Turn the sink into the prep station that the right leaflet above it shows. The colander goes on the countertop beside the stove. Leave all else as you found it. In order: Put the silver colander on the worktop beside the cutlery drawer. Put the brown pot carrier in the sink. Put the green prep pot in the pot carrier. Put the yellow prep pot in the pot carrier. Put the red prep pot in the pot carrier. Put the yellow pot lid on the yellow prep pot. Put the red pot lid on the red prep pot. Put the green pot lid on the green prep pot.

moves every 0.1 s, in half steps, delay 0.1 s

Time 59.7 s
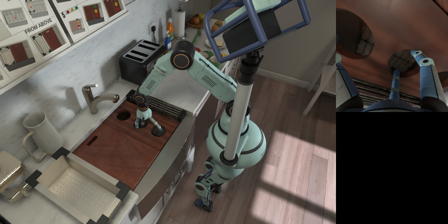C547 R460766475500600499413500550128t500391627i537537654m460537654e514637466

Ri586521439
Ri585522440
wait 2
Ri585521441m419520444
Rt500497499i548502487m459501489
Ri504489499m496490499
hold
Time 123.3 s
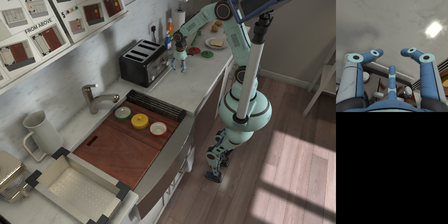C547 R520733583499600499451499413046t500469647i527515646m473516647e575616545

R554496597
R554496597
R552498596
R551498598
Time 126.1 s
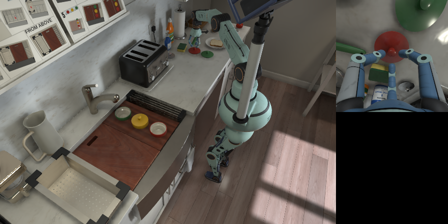C547 R553745676500600500451500413028t500477645i519511645m481511645e581661597

R500532500i504502502
R500516500
hold
hold
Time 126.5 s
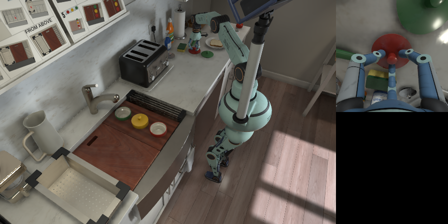C547 R553750676500600500451500413035t500474647i522513647m478513647e581663598

Rt500505500i496498500m505497500
hold
Rt500505500i495497500
Rt500505500i496497500m505497500
Rt500505500i496497500m505497500
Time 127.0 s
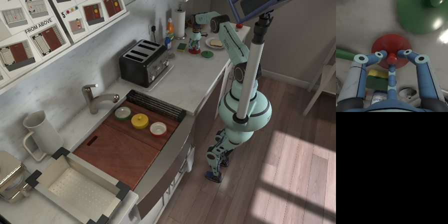C547 R553750676500600500451500413025t500479647i518511647m482510647e581663598

Rt500505500i495497500m505497500
Rt500501500i495498500m501499500
Rt500505497i494497497m507496496
Rt500515492i482490489m520489488
Rt500520489i477487484m525485483
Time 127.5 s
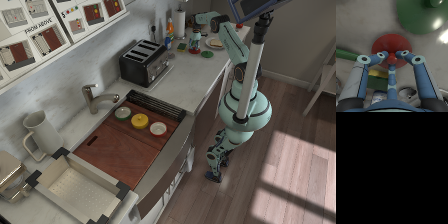C547 R553750676500600500451500413018t500482647i515508647m485508647e581663598

Rm524486484
hold
Rt500518491
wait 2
R500474500
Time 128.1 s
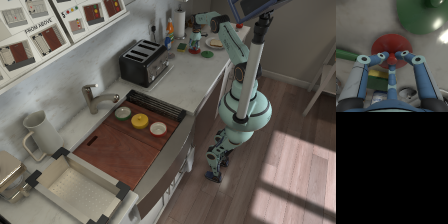C547 R553750676500600500451500413016t500484646i514508646m486508646e581663598

R499450494
R495436472
R491438444t500519490i477487484m524485483
R486458419t500522488i474485481m527483480
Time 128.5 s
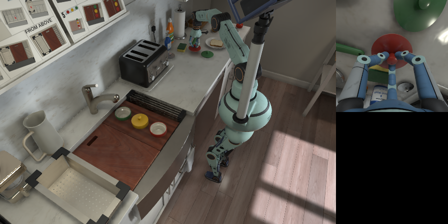C547 R552740672500600500451500413016t500484646i514508646m486508646e581651592

R483482400t500524486i472483478m530482477
R482496391t500525485i471483477m531481475
R482498391
R480498390
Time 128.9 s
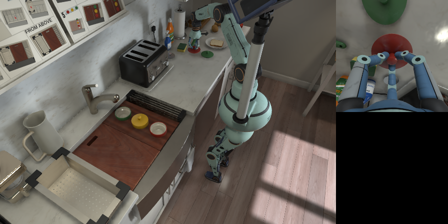C547 R548737651500600501451501413015t500484646i514507646m487508646e580634578

R479498392
R476498392
R471500396
R468500394
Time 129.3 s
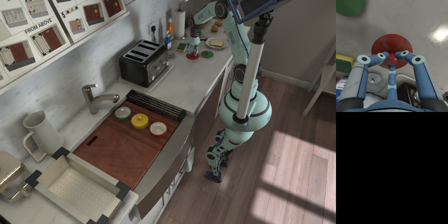C547 R543737627500600501451501413015t500484646i513507646m487508646e579623565

R467500395
R464500398
R463500397
R461500396
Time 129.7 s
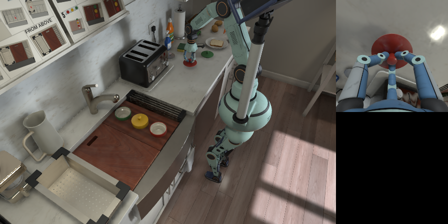C547 R536737605500600501451501413015t500484646i513507646m487508646e578618553

R460502398
R460502398
R460502398
R462502399
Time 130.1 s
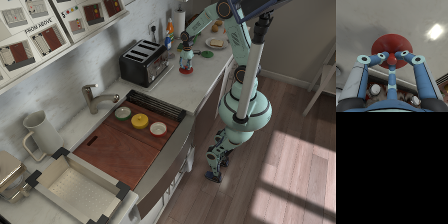C547 R527738582500600501451501413015t500484646i513507646m487508646e576615543

R460502398
R460500401
R460502398
R460502398
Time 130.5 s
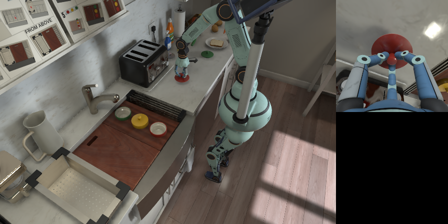C547 R518738560500600500451500413015t500484646i513507646m487508646e573614534

R460502398m530480475
R459502399
R459502399
R459502399500500500500
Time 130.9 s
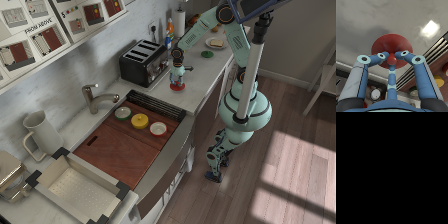C547 R510739538500600500451500413015t500484646i513507646m487508646e569615526

R459502399
R459502399
R460502398
R458502397
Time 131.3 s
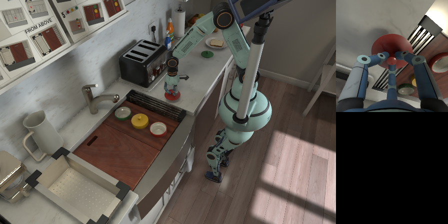C547 R501739516500600501451501413015t500484646i513507646m487508646e563618517

R458502397
R459504399
R459504399
R459502399
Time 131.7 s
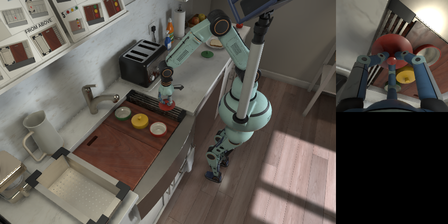C547 R492740493500600501451501413015t500484646i513507646m487508646e556623507

R460502401
R464502406
R467502412
R473502431
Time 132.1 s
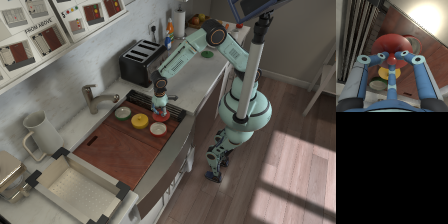C547 R484740472500600501451501413015t500484646i513507646m487508646e550631497

R482502453
R490500476
R496500492
hold
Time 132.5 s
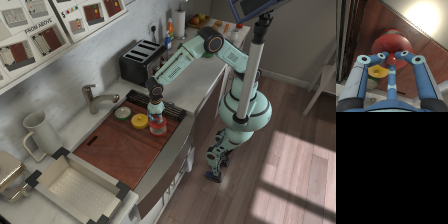C547 R480741463500600500451500413015t500484646i513507646m487508646e548634493

R500498500
hold
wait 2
R503520500
R504540501m530479475
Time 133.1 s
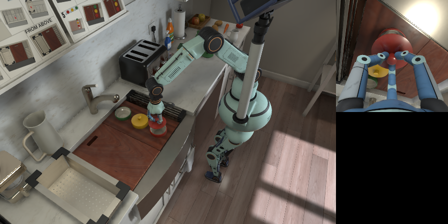C547 R480741463500600500451500413015t500484646i513507646m487508646e548634493

R504548501
R503546500
R500534500
R502526501
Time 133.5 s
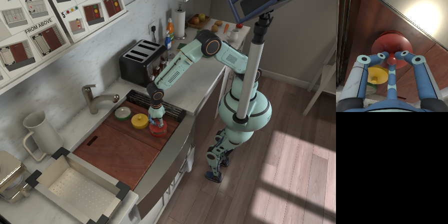C547 R481751463500600500451500413015t500484646i513507646m486508646e544638492

R500520500
R500516500
R500510500
hold
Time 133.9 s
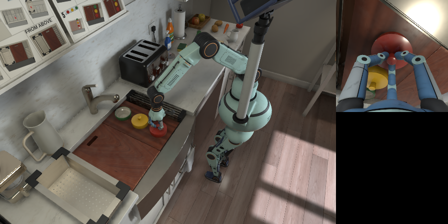C547 R481755463500600500451500413015t500484646i513507646m487507646e543639491

hold
Rt500513494i484490491m516488490
R500504500t500500501i499500500m501500500
R500502500t500498500i502501500m498501500
Rt500496500i503502500m497502500
R502502501t500490499i509505500m490505500
R502496501t500485500i513508500m486508500
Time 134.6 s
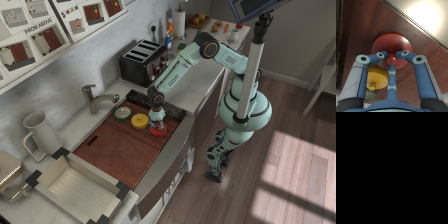C547 R481755463500600500451500413022t500480646i516509646m484509646e544639492

R500474500t500490500i510506500m485509500
R499450502t500496500m494504500
R505428511m500501500
R513418527m502499500
